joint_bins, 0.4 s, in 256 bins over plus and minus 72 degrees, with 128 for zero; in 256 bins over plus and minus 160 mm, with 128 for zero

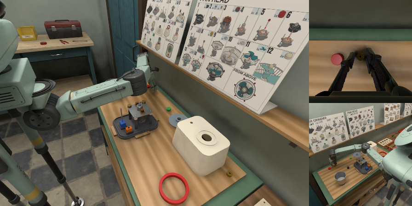R joints 11 100 -97 77 -95 78 68, 837 282 39, 31 0 -95, 0 -100 0, 32. Torso joints 619. Base. Camera 365 -591 615, 40 71 -58, 88 -47 3

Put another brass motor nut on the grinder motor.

128 128 128 128 128 128 129 25 128 128 128 128
